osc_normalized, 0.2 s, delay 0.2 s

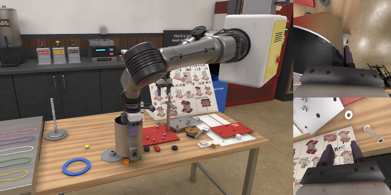R 499 -52 189, -1 0 -100, 61 79 0, 48. L 337 424 163, -1 1 -100, -86 52 2, 6. Base. Camera -260 1080 631, 59 -74 -33, -78 -62 1

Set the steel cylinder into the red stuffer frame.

[0.000, 0.000, 0.000, 0.000, 0.000, 0.000, -0.03, -0.100, -0.197, 0.001, 0.000, 0.000, 0.000, 1.00, 0.000, 0.000, 0.000]
